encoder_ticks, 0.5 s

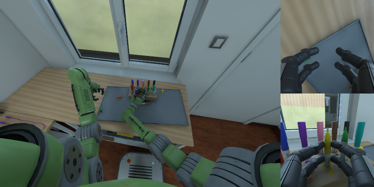R joints -46 6 32 39 61 81 -10, 620 24 99, 93 -37 0, -37 -93 3, 10, tips 19 -12 146, 18 14 147, -18 13 146, -18 -13 146. L joints 23 -8 65 65 129 144 -107, 518 360 143, 21 0 -98, 85 -50 19, 35, tips 19 25 146, 18 -26 146, -18 -26 147, -18 25 147. Torso joints 639. Base. Camera 107 7 737, 60 4 -80, 7 -100 0
1526,2119,2407,2488,2748,2968,1935,10,19,-12,146,18,14,147,-18,13,146,-18,-13,146,2309,1959,2791,2783,3511,3682,829,35,19,25,146,18,-26,146,-18,-26,147,-18,25,147,639,0,0,2048

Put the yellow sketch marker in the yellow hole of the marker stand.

1497,2089,2433,2510,2756,3006,1899,17,19,-16,146,18,18,146,-18,17,146,-18,-16,146,2309,1958,2792,2783,3511,3682,829,35,19,25,147,18,-26,146,-18,-27,147,-18,26,147,639,0,0,2048
